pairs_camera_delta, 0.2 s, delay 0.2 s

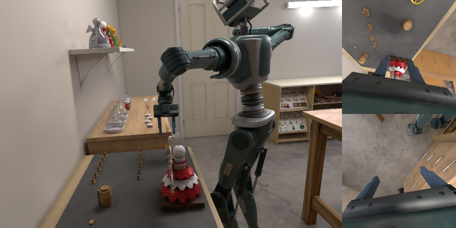R 459 -350 1657, 5 96 26, -64 23 -73, 110. L -17 77 1049, 7 95 -30, 100 -6 5, 48. Base. Camera 1306, -5 -96 -26

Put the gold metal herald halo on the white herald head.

L: position x=+1 y=+13 z=+75 rotation rx=+18.2 ry=-2.1 rz=+0.7 | base forward=+0 left=+0 turn_left=+0.0
